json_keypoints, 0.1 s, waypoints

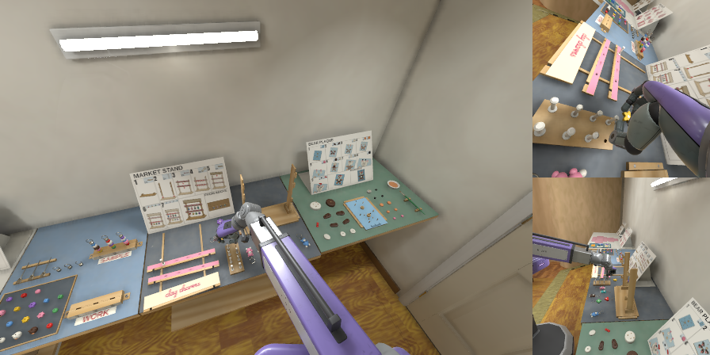R 542 356 49, 0 0 -100, 1 100 0, 4, tips 17 31 104, 18 64 105, 6 36 86, -9 31 79, -18 32 70. Base. Camera 63 174 877, 74 2 -67, 2 -100 0
{"arm": {"points": [541.7, 355.9, 169.1, 541.5, 343.7, 49.1, 541.8, 368.1, 49.1], "thumb": [17.5, 31.0, 104.1], "index": [18.2, 64.4, 105.0], "middle": [6.2, 36.3, 86.5], "ring": [-8.6, 31.3, 78.8], "little": [-17.9, 32.2, 70.2]}, "base": [0.0, 0.0, 0.000]}

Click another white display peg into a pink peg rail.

{"arm": {"points": [539.6, 355.9, 139.1, 539.5, 343.4, 19.1, 539.9, 368.2, 19.1], "thumb": [17.1, 30.5, 103.8], "index": [19.1, 65.3, 104.6], "middle": [6.3, 35.8, 86.4], "ring": [-8.6, 31.2, 78.2], "little": [-17.7, 32.1, 71.0]}, "base": [-0.1, 0.0, 0.000]}
